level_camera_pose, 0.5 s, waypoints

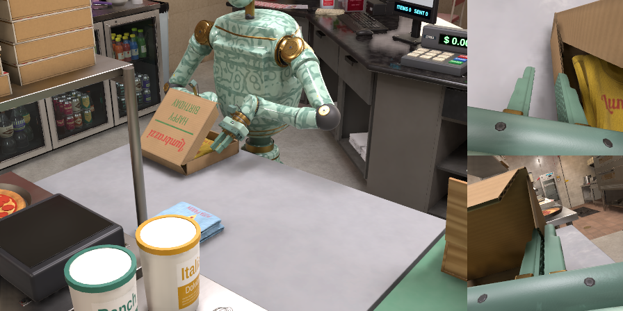R -266 792 2113, -73 -18 -66, -68 7 73, 2. L -73 876 1898, -66 60 -46, -57 1 82, 26. Base. Camera 1810, -1 43 90, 100 1 0
R434698778427482434432507573002 L482719724434560454443501582026 B500500500

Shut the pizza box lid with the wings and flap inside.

R434698778427481435432507573000 L481718715431570479475504597037
